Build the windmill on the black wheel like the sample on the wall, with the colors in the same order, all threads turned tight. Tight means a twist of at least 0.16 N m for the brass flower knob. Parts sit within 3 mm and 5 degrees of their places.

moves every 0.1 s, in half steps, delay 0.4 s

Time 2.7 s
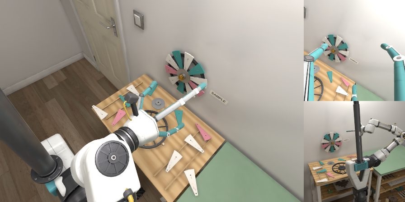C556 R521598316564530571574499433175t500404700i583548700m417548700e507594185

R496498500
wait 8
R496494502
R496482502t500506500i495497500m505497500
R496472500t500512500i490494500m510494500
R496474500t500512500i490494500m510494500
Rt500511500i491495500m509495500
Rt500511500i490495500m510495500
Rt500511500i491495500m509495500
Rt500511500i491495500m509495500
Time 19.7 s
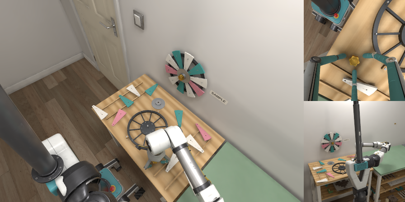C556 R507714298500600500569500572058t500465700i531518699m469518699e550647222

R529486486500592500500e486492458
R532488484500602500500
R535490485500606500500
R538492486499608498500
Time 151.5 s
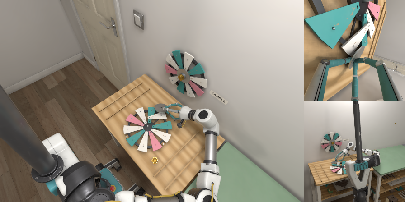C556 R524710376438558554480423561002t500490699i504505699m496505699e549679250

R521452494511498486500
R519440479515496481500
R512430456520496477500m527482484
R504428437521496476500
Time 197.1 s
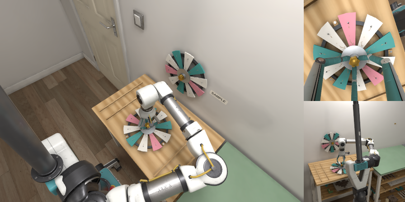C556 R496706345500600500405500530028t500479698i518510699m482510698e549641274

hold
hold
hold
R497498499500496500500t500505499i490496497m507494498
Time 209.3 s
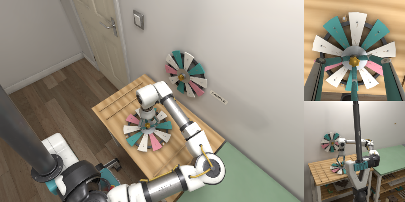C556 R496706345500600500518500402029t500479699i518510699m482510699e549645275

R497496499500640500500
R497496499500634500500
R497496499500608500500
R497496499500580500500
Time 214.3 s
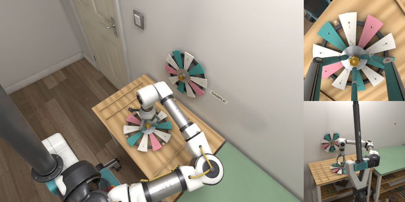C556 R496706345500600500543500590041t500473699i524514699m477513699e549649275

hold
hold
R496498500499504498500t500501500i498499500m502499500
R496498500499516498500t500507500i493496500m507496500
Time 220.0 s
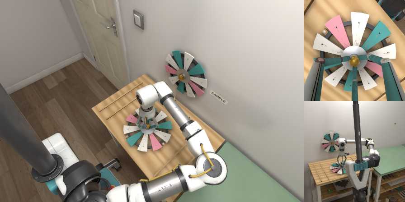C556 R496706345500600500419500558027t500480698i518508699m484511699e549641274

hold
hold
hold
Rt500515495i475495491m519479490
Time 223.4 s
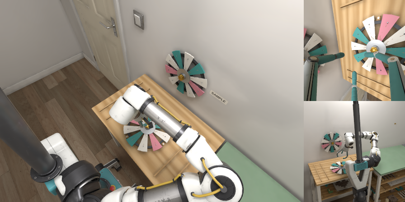C556 R501675350532581549411544487069t500459699i535521699m464521699e547619259

hold
hold
hold
hold
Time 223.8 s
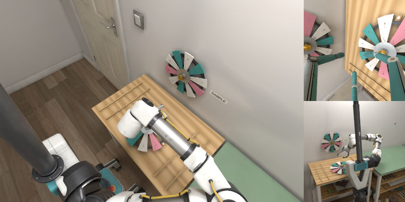C556 R504675352528573562417551477069t500459699i535521699m464521699e550626250

hold
hold
hold
hold
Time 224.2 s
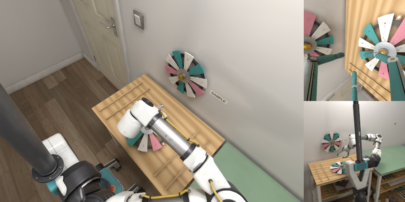C556 R504675352528573562417551477069t500459699i535521699m464521699e550626250

hold
hold
hold
hold
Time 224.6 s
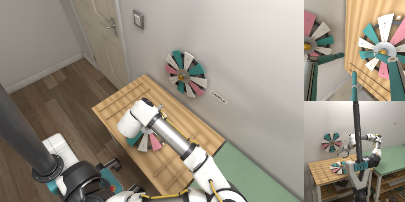C556 R504675352528573562417551477069t500459699i535521699m464521699e550626250

done
